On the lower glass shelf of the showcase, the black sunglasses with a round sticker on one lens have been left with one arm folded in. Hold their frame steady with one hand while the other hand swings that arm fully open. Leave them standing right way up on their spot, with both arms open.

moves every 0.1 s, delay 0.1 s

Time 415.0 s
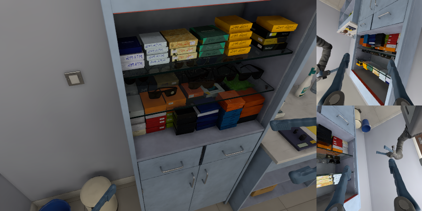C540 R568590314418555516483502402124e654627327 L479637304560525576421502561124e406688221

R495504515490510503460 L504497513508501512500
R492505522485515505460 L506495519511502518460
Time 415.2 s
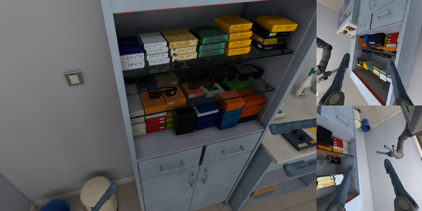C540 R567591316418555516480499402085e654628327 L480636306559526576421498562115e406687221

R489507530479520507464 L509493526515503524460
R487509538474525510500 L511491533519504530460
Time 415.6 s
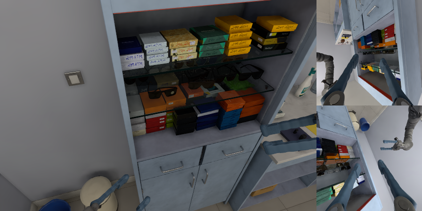C540 R564593325418553522460474412048e653631329 L482634314554530579429467562058e402673219

R484512545470530514500e486516513 L513489540521506538460
R484511546470530515500 L513489540520507538460
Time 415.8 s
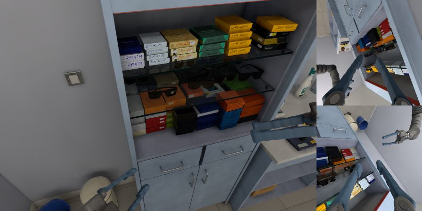C540 R561595333419552526448457426048e652633331 L484632321550532580440446559044e402658217

R484511546470530516500 L513489540520507539460e521411503
R484511546470530518500 L513489540519508539465e525420512
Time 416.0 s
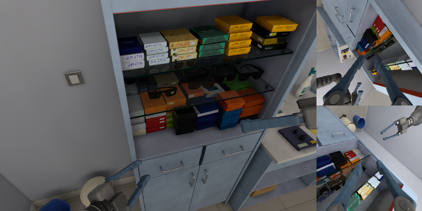C540 R558597340420551531442441444048e649636333 L486630327546534582456429555023e404641215

R483511546470530519500 L513488540518509540500e528428519
R484512546471529520500 L514488540517509540500
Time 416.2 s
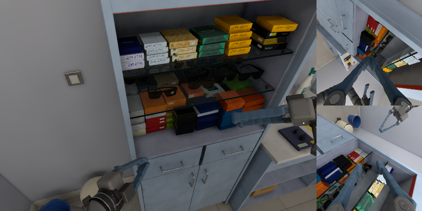C540 R556598346420550534440431460048e646639335 L487629332543536583471418550000e408627216

R484511546471528520500 L514488541516509540500
R484511545472528521500 L514488540515510540500
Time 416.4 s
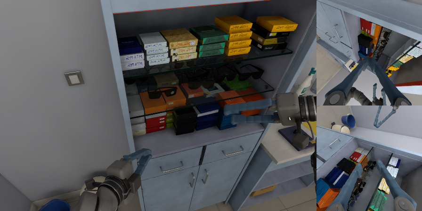C540 R553600353421548539443420483048e643642337 L489627339538538584493410544000e412616220

R484511546472528522500 L513489540514510540500
R484511546472527523500 L513489540513511541500
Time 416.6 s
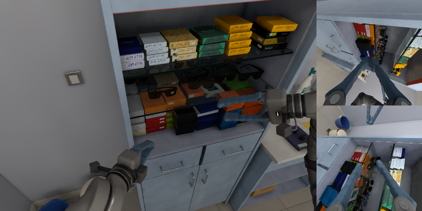C540 R549602362423546545454412511048e640645339 L492625347533540585522409534000e418606224

R484511546472527525500 L514489540512511541500
R484511545473526526500e484516506 L513489540511511541500e535469535
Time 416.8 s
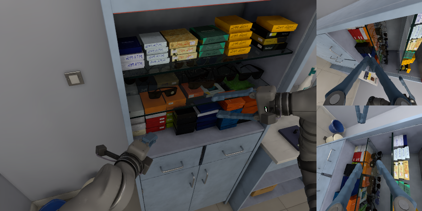C540 R547604370425544549468410531048e636648340 L494623354529542586545415526000e424598229

R484511545473526526500e492511503 L513488540510511541500e528480541
R484511545474525527500e499505501 L513488540509512541500e521491546
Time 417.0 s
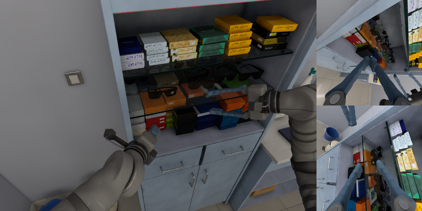C540 R544606377426541553487414549048e632651342 L496621360524544587565426519000e430592234

R484511546474525528500e496506502 L513488540508512542500e519496549
R484511546475524529500e492508503 L513489540507513542500e519500550
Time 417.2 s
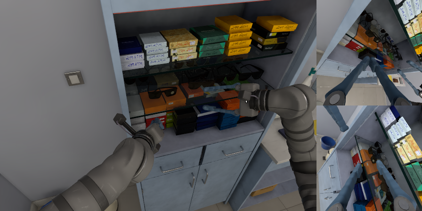C540 R541607384428540557507422562048e632652342 L498619367520545587581443511000e434590242

R486510542477522528500e485511504 L512489537506512539500e519501546
R487510537480519525500 L511490533504511534500e517504542
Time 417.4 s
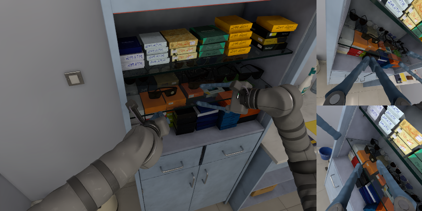C540 R538609392430537561527435571048e631653342 L500618374515547587593464503000e437590250

R490508530484516521500 L509492526503509528500e510510538
R492506523488512517500 L507494520502507522500e503516536
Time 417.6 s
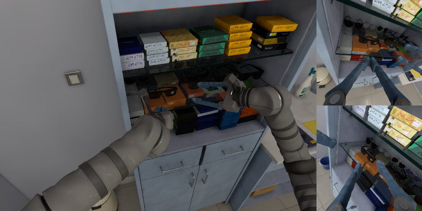C540 R536611398432535564543448574048e628655343 L502616379511548587598482497000e440590257

R495504516492508511500 L504496513502504514500e499516528
R497502508496505506500 L502498508
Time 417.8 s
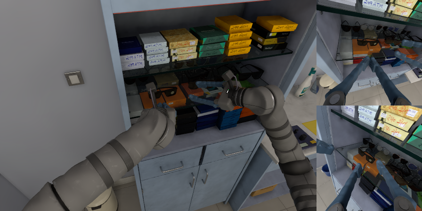C540 R534612401433534566552458574048e625657343 L503615382509549587600495493000e440592263

R499500503 L501499503501501503500
hold
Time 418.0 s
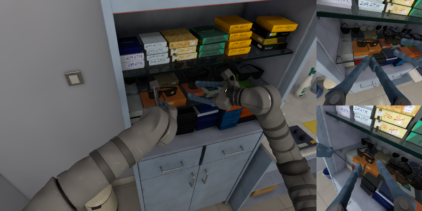C540 R534612403434533567555461574048e623658344 L503615383507549587600498492000e440595267

R499500500500500500500
hold
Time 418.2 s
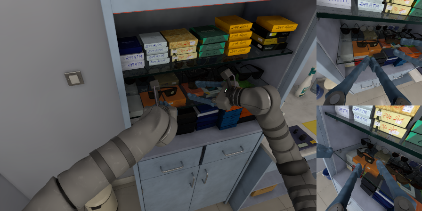C540 R534612403434533567556461574048e623658344 L503615383508548587600499492000e440595268

hold
L499500498
L496501494500500501500
L492501489500501502500e495495485
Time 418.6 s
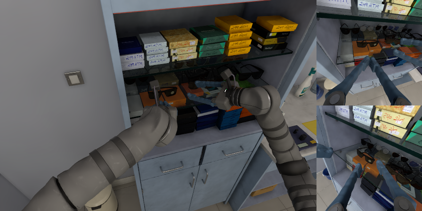C540 R534612403434533567556461574048e623658344 L503615383508548587600499492000e440595267

L488502482499503503500e493492475
L484503476498504503500e491489465
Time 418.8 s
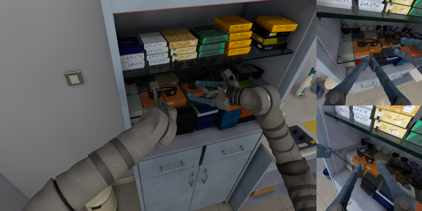C540 R534612403434533567556461574048e623658344 L502615382507548587600500492000e439595266

L480505469498504502500e489490457
L477507463497504501500e487491450
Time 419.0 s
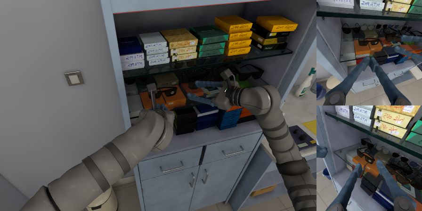C540 R534612403434533567555461574048e623658344 L500615378508549587599502489000e438593261

L475509458497505500500e485494444
L475511454497505498500e484498440
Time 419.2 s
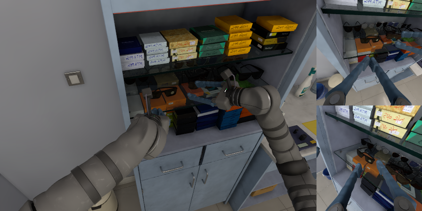C540 R534612403434533567555461574048e623658344 L496616373510550586599503487000e436591253

L477513451498506495500e483502438
L480514449498506493500e483507437
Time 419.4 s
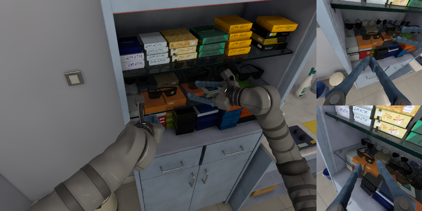C540 R534612403434533567555461574048e623658344 L492618366513551585599502484000e434590244

L484514449498506490500e483512439
L489514451499506489500e484517443
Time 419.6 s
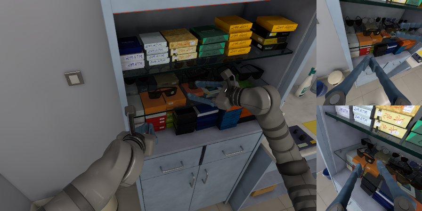C540 R534612403434533567555461574048e623658344 L489620357517551584598498481000e431591233

L495513454500506487500e484520448
L499512458501506487500e486522454
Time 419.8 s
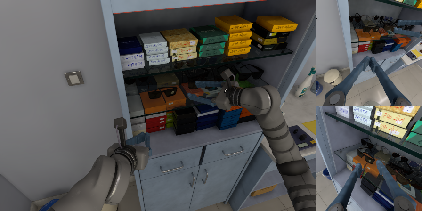C540 R534612403434533567555461574048e623658344 L487622351522550584597494478000e429594223

L503509463501506487500e487523461
L505508469501505488500e489522469
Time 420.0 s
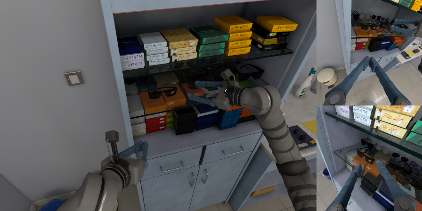C540 R534612403434533567555461574048e623658344 L487624342530547583595485474000e427597215

L506506475501505490500e490519476
L506505481501504492500e492516483
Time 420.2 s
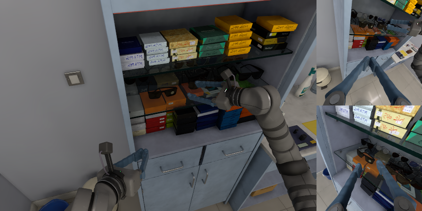C540 R534612403434533567555461574048e623658344 L487626336536544583593479471000e425601209

L505503487501503495500e495511489
hold
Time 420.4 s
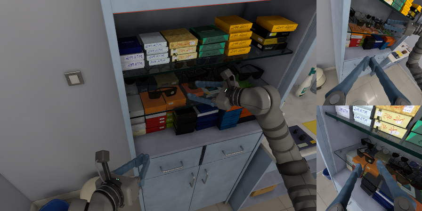C540 R534612403434533567555461574048e623658344 L488627333540541582591475468000e424604205

hold
L500500499500500499500
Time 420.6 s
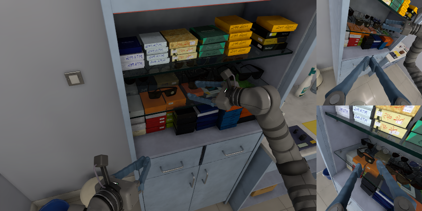C540 R534612403434533567555461574048e623658344 L489627331542540582590473467000e423605204

hold
hold
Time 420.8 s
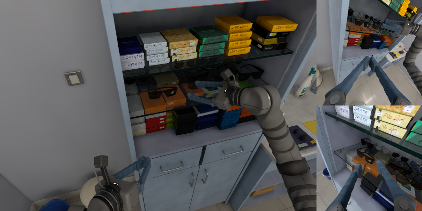C540 R534612403434533567556461574048e623658344 L489627331542540582590473467000e423605204

hold
L500500501
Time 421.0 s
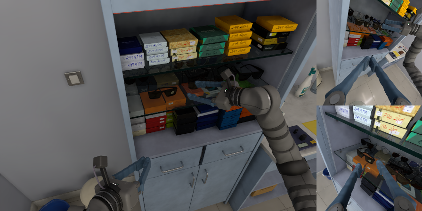C540 R534612403434533567556461574048e623658344 L489627331542539582590472467000e423606204

L498501503500498502500
L493503508499495505500e512484500
L487505514499491508500e523473500
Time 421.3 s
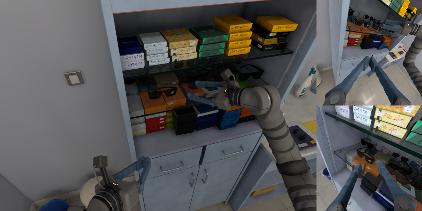C540 R534612403434533567556461574048e623658344 L489627331542539582590472467000e423605204

L482506520500488511500e533464502
L480506523501486514500e543457504
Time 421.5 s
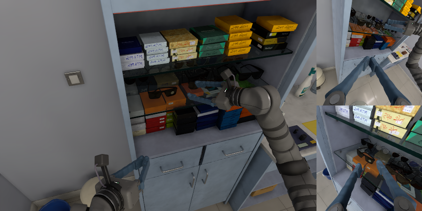C540 R534612403434533567556461574048e623658344 L487628333537542583593476471000e426602204

L482504523501486515500e548455506
L486502520502488514500e547460507
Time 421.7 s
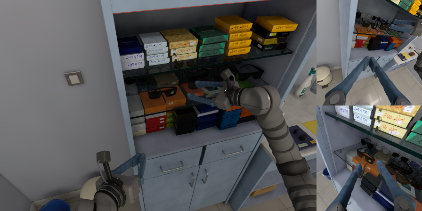C540 R534612403434533567556461574048e623658344 L484629336527544586596482478000e432595205

L490501515501492511500
L495501509501495508500
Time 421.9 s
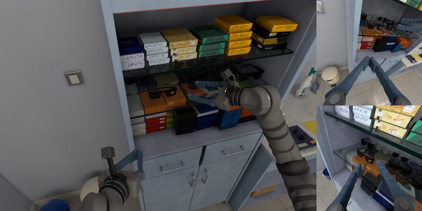C540 R534612403434533567556461574048e623658344 L481629340517545587598491486000e439588206

R500500500
hold
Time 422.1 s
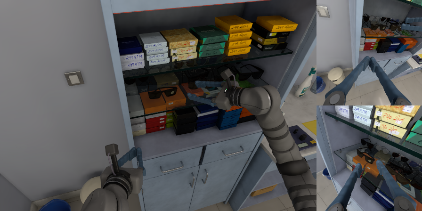C540 R534612403434533567556461574048e623658344 L480629342512546588599496489000e444585207

hold
hold
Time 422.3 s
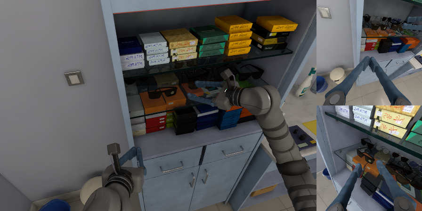C540 R534612403434533567556461574048e623658344 L480630342510546588599497490000e446583207

L494500497503502497500e481514496
L489500494506505495500e459532492
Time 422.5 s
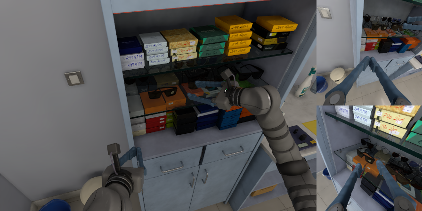C540 R534612403434533567556461574048e623658344 L480630342510546588599498490000e446583207

L482502489509509491500e433559488
L480504485512512489500e425579485
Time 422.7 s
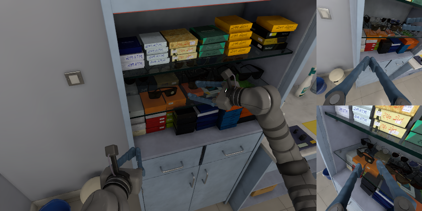C540 R534612403434533567556461574048e623658344 L479629341513543589599496488000e441587206

L483507484514513487500e430588485
L488509485515513486500
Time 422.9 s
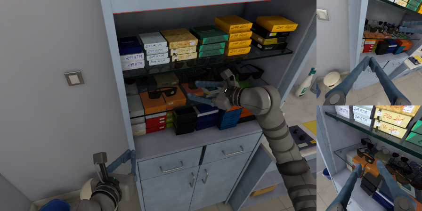C540 R534612403434533567556461574048e623658344 L475630339520537591598491482000e429598204

L495510488514512486500
L501510491513512486500
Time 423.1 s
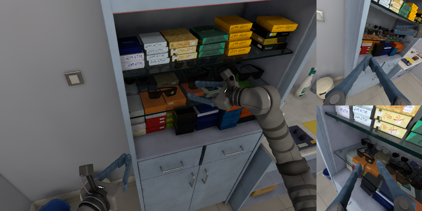C540 R534612403434533567555461574048e623658344 L473631336530527592595486473000e419613201

L507510495511511487500
L512509499510510488500
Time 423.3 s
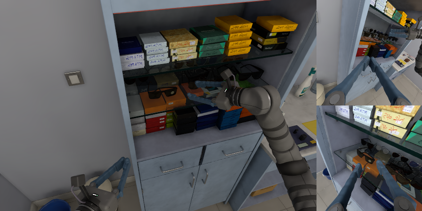C540 R534612403434533567555461574048e623658344 L472633335538517591592481465000e413625199

L517508504508510489500
L522507509506509490500
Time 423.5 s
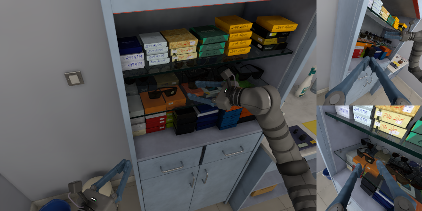C540 R534612403434533567556461574048e623658344 L474634334544508589588477459000e409634201

L526505515504508491500
L528502520501506492500
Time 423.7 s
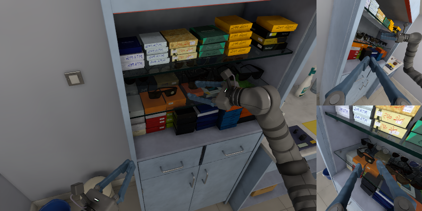C540 R534612403434533567556461574048e623658344 L477635335549502587584474453000e406643205

L529499526499503494500e491565571
L528496529497501497500
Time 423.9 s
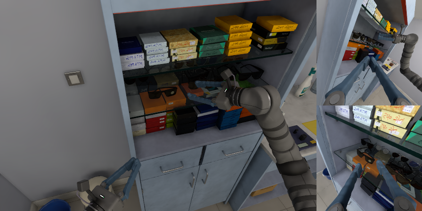C540 R534612403434533567556461574048e623658344 L481636338553498585581471449000e402653214

L524494527496499499500
L519495522496499500500
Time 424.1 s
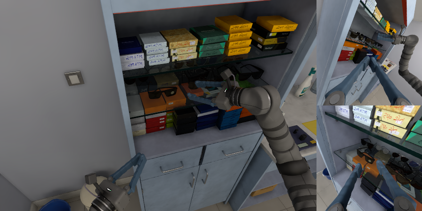C540 R534612403434533567556461574048e623658344 L486636343554498584580468448000e401663226

L512496513
hold
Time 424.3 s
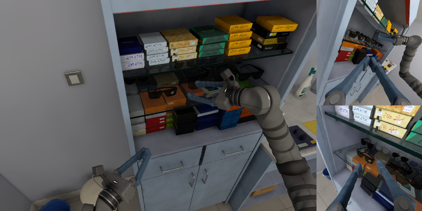C540 R534612403434533567556461574048e623658344 L489635347553500585580467450000e402669237

hold
hold
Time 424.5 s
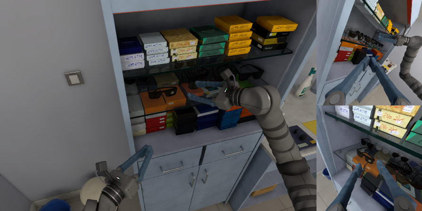C540 R534612403434533567556461574048e623658344 L491634349553500585580466450000e403671241

L500500500
hold
L502499505499498500500
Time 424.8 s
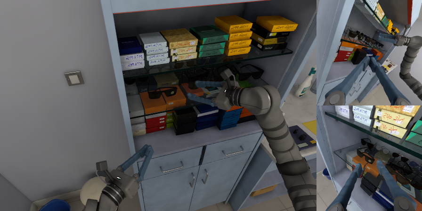C540 R534612403434533567556461574048e623658344 L491634349553501585580466450000e403671241

L506496513496496501500
L512492524493493503500
